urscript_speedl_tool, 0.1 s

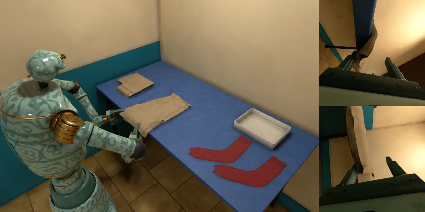R -163 969 1029, 27 -14 95, -13 -99 -11, 80. L -286 966 1180, 98 -15 12, -14 -98 -12, 81. Base. Camera 1778, -2 61 80, 100 4 0

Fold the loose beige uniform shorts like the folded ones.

speedl(in_tool([0.001, -0.004, -0.003, -0.03, -0.02, -0.02]), a=5) # right
rq_move(76) # right
speedl(in_tool([0.000, 0.001, 0.000, 0.05, -0.01, -0.01]), a=5) # left
rq_move(75) # left
set_base([0.000, 0.000, 0.00])
